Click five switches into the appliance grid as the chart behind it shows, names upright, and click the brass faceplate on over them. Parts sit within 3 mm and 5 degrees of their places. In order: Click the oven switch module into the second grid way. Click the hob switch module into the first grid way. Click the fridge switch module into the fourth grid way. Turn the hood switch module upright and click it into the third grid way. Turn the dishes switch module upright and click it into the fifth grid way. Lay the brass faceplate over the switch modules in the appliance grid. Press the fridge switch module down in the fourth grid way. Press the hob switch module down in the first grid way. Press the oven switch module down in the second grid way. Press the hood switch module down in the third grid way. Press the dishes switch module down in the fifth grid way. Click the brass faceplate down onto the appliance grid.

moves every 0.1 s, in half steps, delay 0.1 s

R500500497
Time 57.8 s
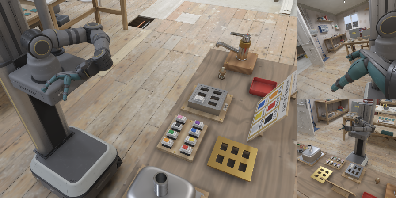C541 R410643431456549425411490545080t513490603i518589604m503590605e432633530

Rm500499500
Ri498500500m500484499
Ri496500500m500463488
Ri496500500m501452468
Ri497500500m502463463
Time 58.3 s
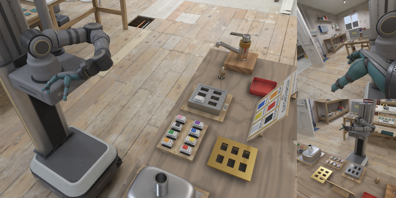C541 R410643431456549425411491545074t513490603i515589604m503564600e432633530

Rm502483472
hold
Rm500498494
Rm500499495
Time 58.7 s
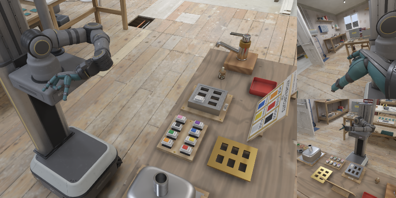C541 R410643431456549425411491545061t513490603i513589604m505537566e432633530

B504500501
B513501503
B526501505
B539502508
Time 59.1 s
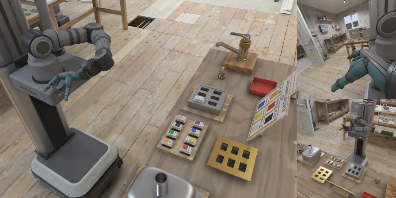C541 R413643430457549424411491545060t513489603i513589604m505536562e433633529

B550503511
B558503513
B564503513
B567504514
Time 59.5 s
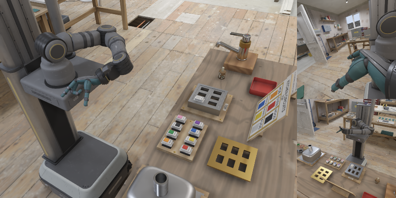C541 R434643421459549423410491542060t513489603i513589604m505536562e449633522

B567504514
B563504514
B557503512
B549503510
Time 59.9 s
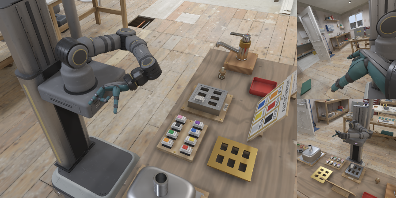C541 R458643412462549422408490539060t513489603i513589604m505536562e472633512

B539502508
B526501506
B512500503
hold
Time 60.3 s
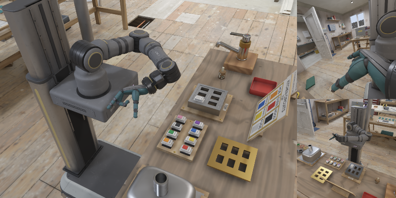C541 R476643405464549421407490536060t513489603i513589604m505536562e486633507

hold
hold
hold
hold
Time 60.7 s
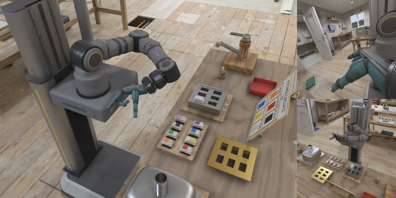C541 R475643406464549421407491536060t513489603i513589604m505536562e487633506

R500508497e500508500
R500522497e500524500
R500542497e500540500
R500554500e499550501
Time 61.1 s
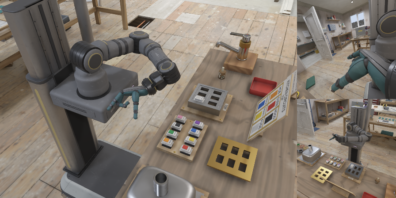C541 R475646405464549421407490536060t513489603i513589604m505536562e487634506

R500556500e499552501
R499546499e500550500
R500530497e501536499
hold
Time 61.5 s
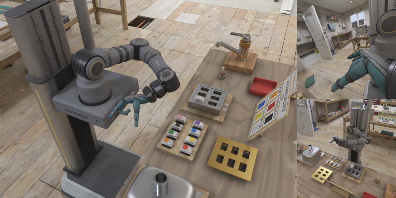C541 R475655406464549421407490536060t513489603i513589604m505536562e487643506

hold
hold
R483496500514504500500t500503501i500497501
R466488503528510500500t500509501i500492501
R446480506547516501500t500511501i500489501
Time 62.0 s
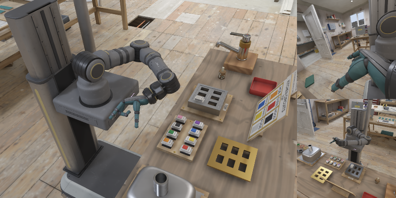C541 R475655406464550422407490536060t513490603i513588604m505536562e487645506

R438478509559518500500t500512500i500488500
R434476513565518497500t500511500i500488500
R438478517568518494500t500512500i500487500
R448478524569516490500t500514500i500487500
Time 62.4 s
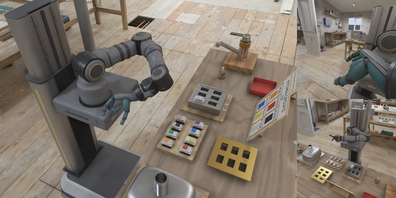C541 R464653408457572446411478540039t513503604i513574605m505536562e491632501

R461480531568514485500t500503500i500499500
R481484540566510478500t500507499i500495499m500500499
R500488548562506471500t500501500i500496500m500501500
R527492555558504461500t500503500i500495500
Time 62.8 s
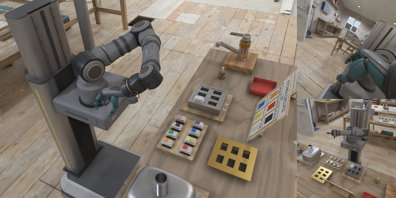C541 R457650415461591484412469537025t513513604i513565605m505536562e493616494

R550496558551500452500t500503500m500500501
R574498553542498443500t500504500i500497500
R591500542535494439500t500510498i500491498m500500498
R608500525525492435500t500501500i499500500m499500500e460444489
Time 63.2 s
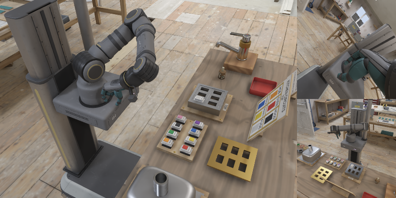C541 R465649426487598514406484529019t513517604i513560605m505536562e487603492

R620502509515490431500m500500501e452436481
R627502496505488429500t500497501m500500501e455442481
R629504483495488428500e465456485
R623508472484486431500e477474492
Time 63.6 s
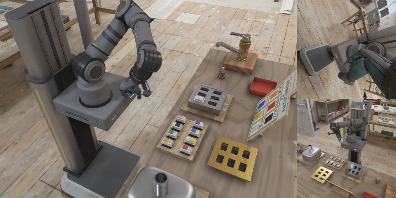C541 R486649430525593526405519523016t513519604i513560605m505536562e480593489

R617512461475484434500
R606516452466484438500
R594516444459484442500
R583512441452482449500
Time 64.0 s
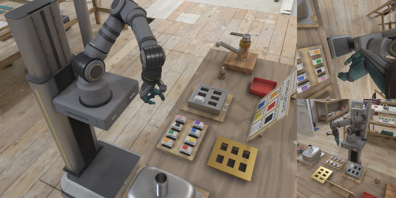C541 R508651424557579521418557509017t513519605i512560605m505537562e476589488

R573504440444482457500
R563492444439480465500
R555478450435480472500
R544466459431478482500
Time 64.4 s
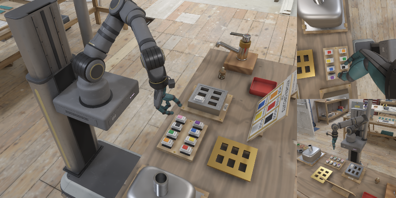C541 R522651414576565507437575480017t513519605i512560605m505537562e475590491

R535460464431478491500
R527472467432478503500
R520492466435478515500
R512520465438478526500
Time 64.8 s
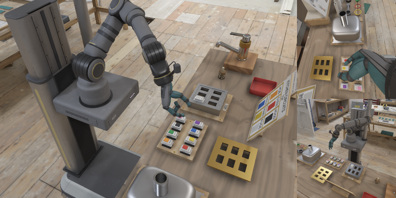C541 R529645407580559493448564443017t513519605i512560605m505537562e473594499

R508542466441476534500e528556525
R504560465447478540500
R501570467452480543500
R497568472461484537500
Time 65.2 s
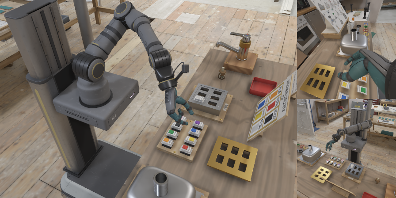C541 R530651401570568480450528418017t513519605i512560605m505537562e478603504

R497558477471488530500
R497536486482492519500
hold
hold
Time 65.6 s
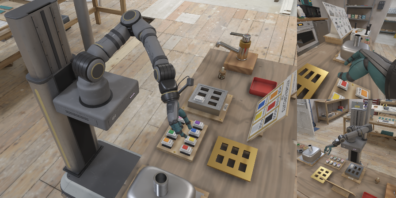C541 R530662396558576471454501411017t513519605i512560605m505537562e482611505

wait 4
R500498497
hold
hold
hold
R501528501
R501556504
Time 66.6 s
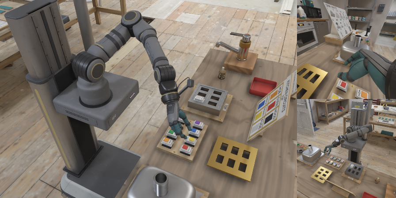C541 R530662396557576471455500411017t513519605i512560605m505537562e483612505

R501582507
R500588506
R500580503
R499566501
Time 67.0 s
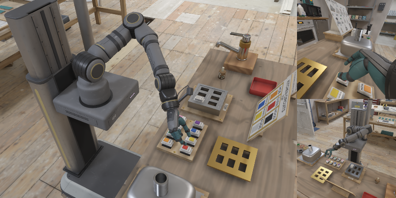C541 R530674397557576471455500411017t513519605i512560605m505537562e485614504

R500550500
R500538500
R500522500
R499510499
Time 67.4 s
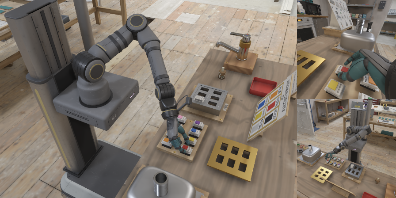C541 R530684398557576471455500411017t513519605i512560605m505537562e487614500

hold
hold
hold
Rt500503500i500498500
Rt500506500i500495500
